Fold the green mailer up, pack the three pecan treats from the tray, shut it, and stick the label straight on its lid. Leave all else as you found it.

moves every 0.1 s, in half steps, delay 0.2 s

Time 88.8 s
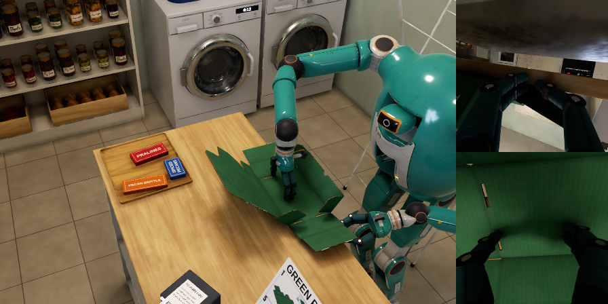C541 R547794544500600499536499407106t500438646i512562647m488561647e555724618 L591798495407536499506513401009t500512644i512486647m488485647e718782480

L484482500530526471500
Rm500499500 L485484502530524471500t500506503e439400406
Rt500501500i500498500 L484482505531520466500e431404424
Rm500498500 L480478509535516457500t500503501e419416440
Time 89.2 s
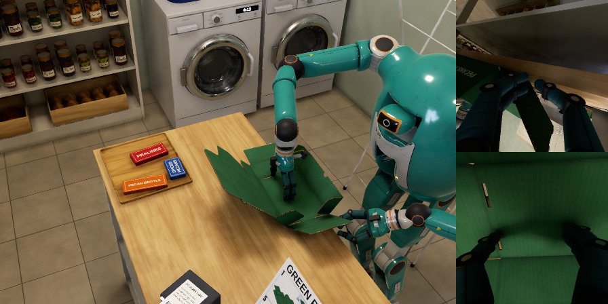C541 R546794544499600499536499407107t500438646i512563647m488562647e555724618 L589794496418552523493532405009t500513645i512486647m488487646e708766458

L477474516540512449500t500500499m500499501e415456468
L476474526538508446500t500499499e412488491
Rm500498500 L477472532530504444500t500498499m500498501e402494499
Rt500500501 L478474534517500446500t500499500
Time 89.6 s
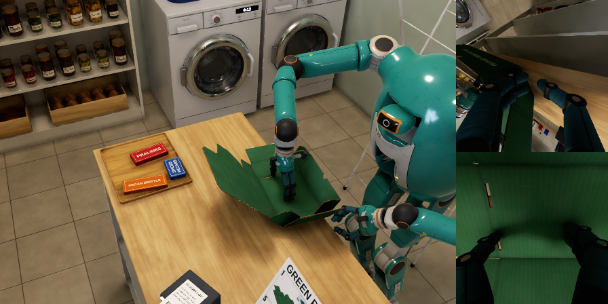C541 R546794544499600499536500407107t500438645i512563646m488562646e555724618 L586790499441566547499557418012t500516646i512486647m488488646e693750445

L478478534507498452500m500496501
Rm500499501 L476482535494498462500
Rt500501500m500500501 L478484538484498472500i500498500m500495501
Ri500499501 L478488538478496482500
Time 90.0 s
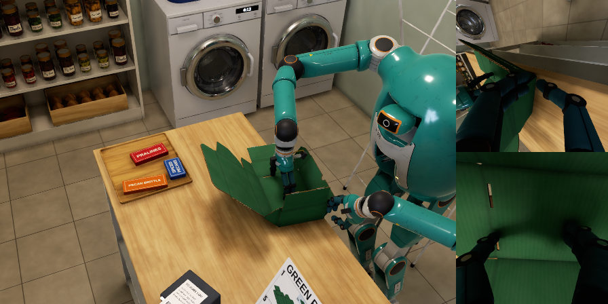C541 R546794544499600499536500407108t500437646i512562646m488561646e555724618 L583785506468578554521561424009t500515645i512489646m488489646e673748445

L480492537475496489500i500491503m500494502
Ri500501500 L489496513493498500500i500488504m500493502
L502502480518500511500i500486505m500492502
R507508500 L512512456527502523500i500485505
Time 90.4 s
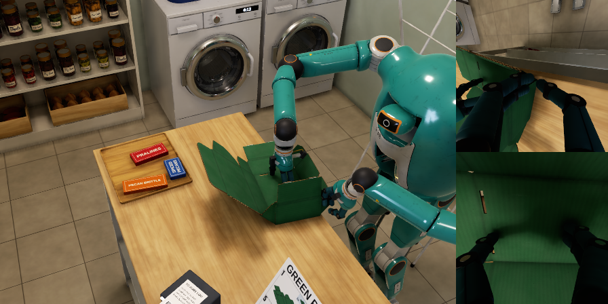C541 R546794545500600498536499407107t500435645i512559647m488560647e555724619 L581784512477589541529546416006t500515646i512495643m488489646e657744448

R506494499 L517520449525504536500i500493502m500495501
R504480500 L520528451511506551500i500502500
R500468500t500499500i500501500m500501500 L523530457495504563500i500505499m500501500
R501476502t500499500e501480497 L521524472488502548500m500504499
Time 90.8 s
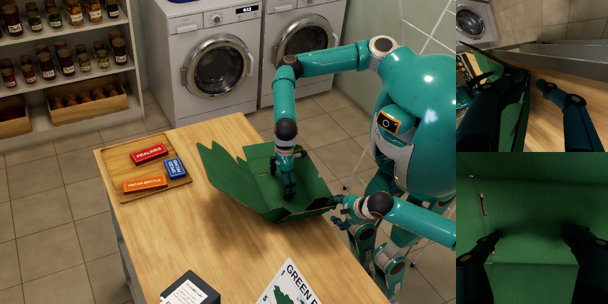C541 R547793544500600499537499407107t500437645i512561647m488561647e555724619 L583787503461574555515564425017t500515646i512481648m488482648e673748445

L509512488493500520500
Li500501499
L498504501
hold
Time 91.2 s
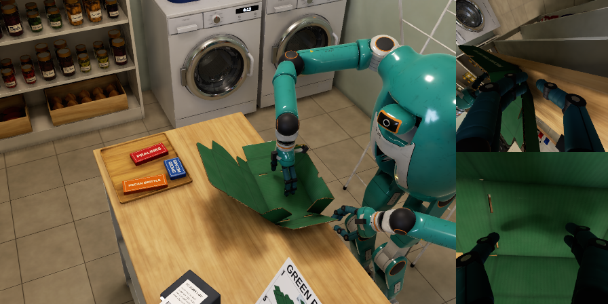C541 R547789545500600500537500407108t500437646i512562647m488562647e555720619 L586790498443563552496561421013t500515646i512485647m488485647e691751446

hold
hold
L503504501
hold
hold
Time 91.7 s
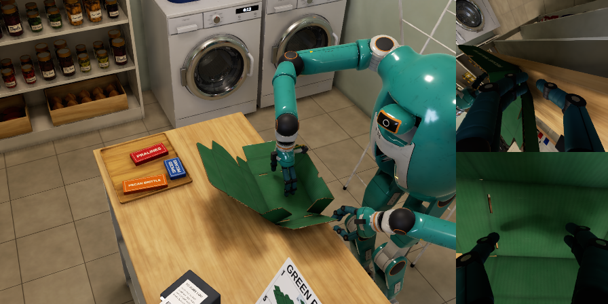C541 R547789545500600500537500407108t500437646i512562647m488562647e555721619 L586790498443564552496561421013t500515646i512486646m488485647e691751446

R504480507t500502500i500499500m500499500 L526498497496498498500t500502500i500498500m500499500
R508456518496500498500t500506500i500495500m500496500 L551492496489494493500t500504500i500496500m500496500
R517440546483500494500 L560466505480490481500t500512500i500488500m500488500
R520436571473500490500i500495500m500496500 L556442516474486467500t500519500i500481500m500481500
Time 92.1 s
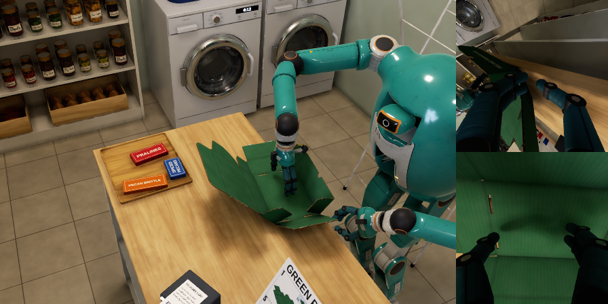C541 R547788545500600500537500407108t500437646i512562647m488562647e555720620 L588790498443565551497560420013t500516646i512485646m488485647e693750445

R519444581470500487500i500495500m500496500 L528430528472484459500t500519500i500481500m500481500e417460483
R520454579470500487500t500501500i500495500m500496500 L499430535472484456500e363486498
R521468580469500486500t500502500i500495500m500496500 L468440541474488459500
R525482592464500486500t500503500i500495500m500496500 L431456553475492464500i500497500
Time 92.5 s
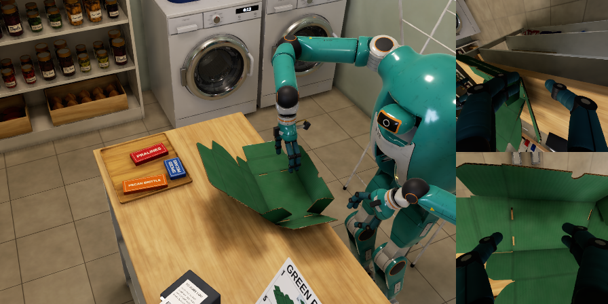C541 R551774558506598483536482408097t500442646i512556647m488557647e556715643 L599779500455583533516544412047t500533646i512469647m488469647e689739441

R529506606462498485500t500503500i500495500m500496500e585486647 L404474566477494467500
R529522610461498483500t500504500i500495500m500496500e597476633 L394480572477496472500
R530530605461498483500t500504500i500495500m500496500 L397490566478498474500e347456599
R535538597463500484500t500504500i500495500m500496500 L401506557482498476500e375448600
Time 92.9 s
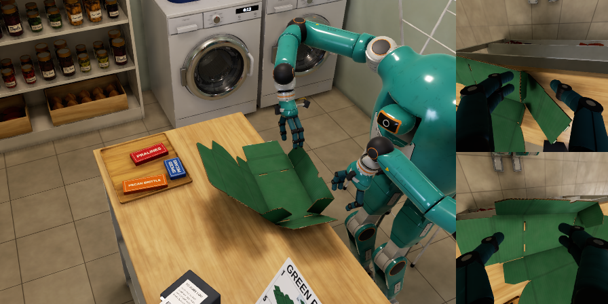C541 R557771580517587455533452419088t500446646i512549647m488552647e574711681 L583770513480597512533518407059t500539646i512462647m488462647e639734455

R538544570471500489500t500503500i500495500m500496500 L406526540487498482500e410456589
R544558525483500494500t500503500i500495500m500495500 L416558518495498487500e445492573
R545564486t500504500i500495500m500495500 L433586504500500493500e471526554
R533550465t500504500i500495500m500495500 L462598499e490544531
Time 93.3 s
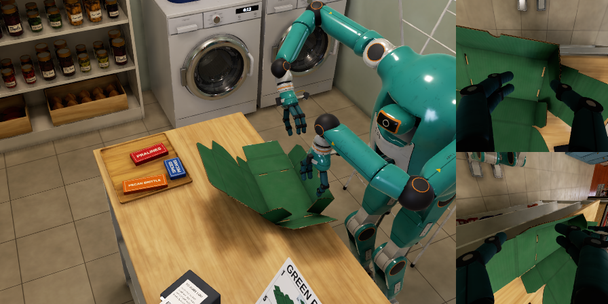C541 R564778597525573436527432432079t500449645i512544647m488548647e587706692 L565771523496600500536501407059t500539646i512462647m488462647e620726471

R520530466t500504500i500495500m500495500 L485588497501500502500e502542515
Rt500504500i500495500m500495500 L497562499501500502500e506532506
Rt500504500i500495500m500495500 L500538500e504520502
Rt500505500i500495500m500495500 L500528500
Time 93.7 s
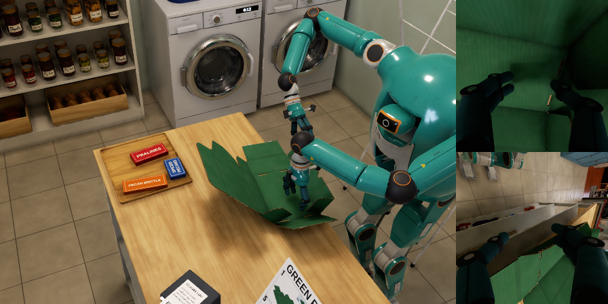C541 R571788592526571434526429434069t500454645i512538647m488542647e585713691 L555790523500600500537499407059t500539646i512462647m488462647e616733480

Rt500505500i500495500m500495500 L501526497
Rt500505500i500495500m500495500
Rt500505500i500495500m500495500 Li500498501m500498501
Rt500505500i500495500m500495500 Lm500497501
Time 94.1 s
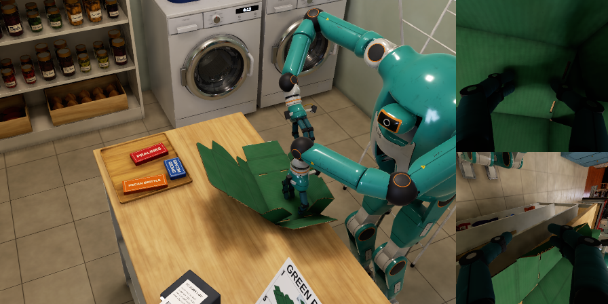C541 R572788592526571434526429434058t500459645i512533647m488537647e585713691 L555793523499600500536500407059t500540645i512463646m488464646e617735480

Rt500505500i500495500m500495500
Rt500505500i500495500m500495500 Li500497501m500496501
Rt500505500i500495500m500494500
R494498497t500505500i500495500m500494500
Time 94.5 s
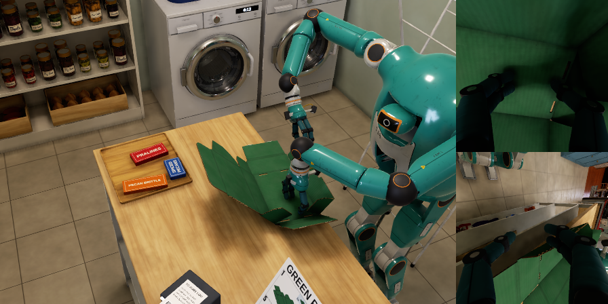C541 R572789592526571434526430434047t500465646i512527647m488531647e585714691 L555793523499600500536500407059t500540645i512463646m488464646e617735480

Rt500505500i500495500m500494500 Lt500499501m500495502
R495498499t500505500i500495500m500494500 Li500497502
Rt500505500i500495500m500494500 Li500496502
Rt500505500i500495500m500494500 Lm500495501
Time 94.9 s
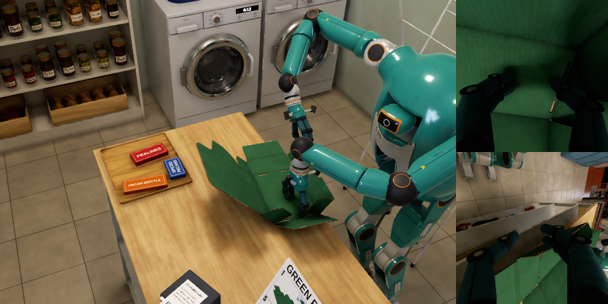C541 R571788592526571434526430434034t500471646i512521647m488524647e585714691 L555793523499600500536500407059t500539645i512463646m488463646e617735480

Rt500505500i500495500m500494500 Lm500494501
Rt500505500i500495500m500494500
Rt500505500i500495500m500494500 Li500496501
Rt500505500i500495500m500494500 Lm500494501
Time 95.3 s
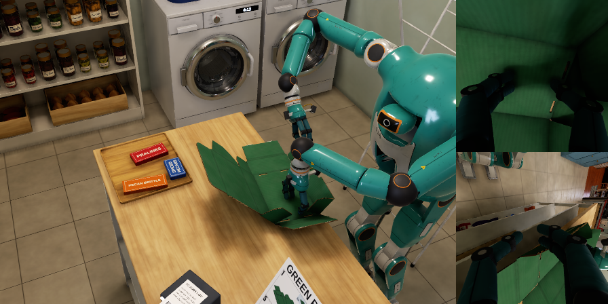C541 R571788592526571434526430434022t500477646i512515647m488517647e585714691 L555793523499600500537501407059t500539646i512463647m488463647e617735480

Rt500505500i500495500m500494500
Rt500505500i500495500m500494500 Lm500493501
Rt500505500i500495500m500494500 Li500495501
Rt500505500i500496500
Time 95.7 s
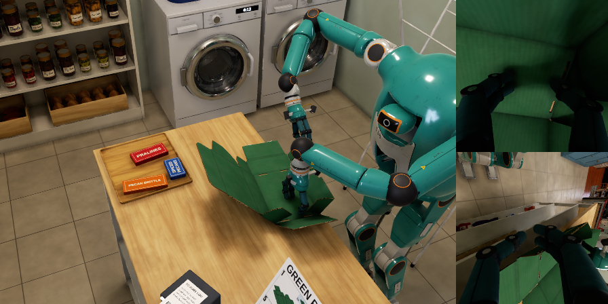C541 R571788592526571434526430434010t500483646i512510647m488510647e585714691 L555793523499600500537501407059t500539646i512463647m488463647e617735480

R496496505500502500500t500497500i500509500m500509500 L502518499t500494500i500504501m500504501
R496480521500508500500t500487500i500519500m500519500 L500496500t500488500i500512500m500511500
R494456529502512503500t500478500i500526500m500526500 L502462499m500512500
R488430519512506516500t500474500i500528500m500528500 L506416499499504503500t500488500i500513500m500513500
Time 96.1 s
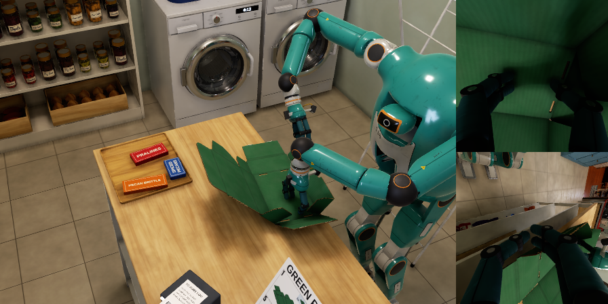C541 R571787593525571434525430434007t500486646i512510647m488510647e587711692 L555793523499600500537501407056t500537646i512463647m488463647e616735480

R482416492522496526500t500479500i500523500m500523500 L515388498501510506500t500487500i500513500m500513500
R470422455531482533500m500514499 L526390497504516507500t500487500i500513500m500513500
R458440427538472534500 L538410490509516511500t500489500i500513500m500513500
R450468409538468526500e377564391 L558450473514512517500t500490496i500509497m500509497
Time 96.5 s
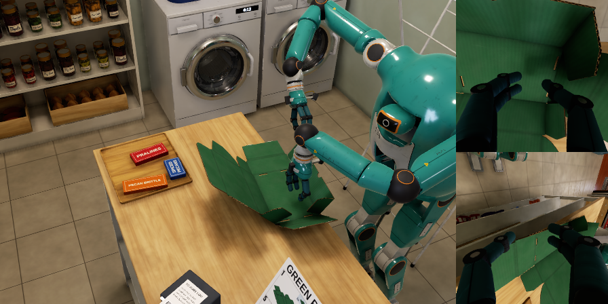C541 R568774595514578440531439427060t500461646i512537647m488537648e590700693 L557777523497600500533501406028t500523646i512477647m488477647e617728476

R448488398537464520500e376554357 L581484456522508522500t500497499i500504499m500504499
R451498387538460518500e391538330 L601502447528506525500t500492497i500507498m500507498e633532387
R452508389537460516500e416520322 L606510444530506529500t500483492i500514494m500514494
R456528399533462513500 L597518444528508532500t500499500i500501500m500501500
